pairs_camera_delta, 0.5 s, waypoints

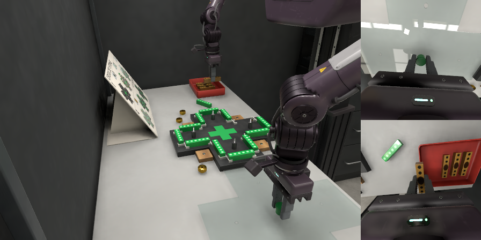R 158 -207 1261, 6 88 46, -18 -45 88, 17. L 236 207 596, 6 89 46, -20 -44 87, 25. Base. Camera 511, -6 -88 -46

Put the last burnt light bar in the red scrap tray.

R: position x=-9 y=+29 z=+72 rotation rx=+0.2 ry=-1.6 rz=-0.6 grip=-8 | L: position x=+0 y=-2 z=-1 rotation rx=+0.3 ry=-0.3 rz=+0.0 grip=-25 | base forward=+0 left=+0 turn_left=+0.0
